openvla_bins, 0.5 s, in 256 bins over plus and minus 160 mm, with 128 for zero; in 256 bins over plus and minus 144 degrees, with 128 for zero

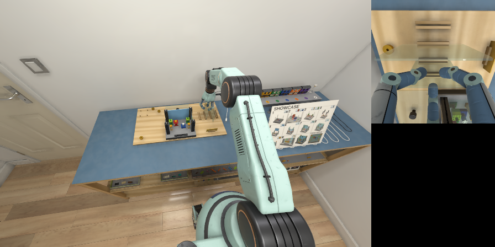R 156 -119 914, 1 61 79, -38 74 -56, 26, tips 0 -21 147, 18 10 146, -18 10 147. Base. Head -7 53. Camera 764, 0 -60 -80

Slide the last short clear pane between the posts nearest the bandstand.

128 128 128 128 128 128 22 128 135 128 123 125 128 134 125 128 128 128 128 128 128
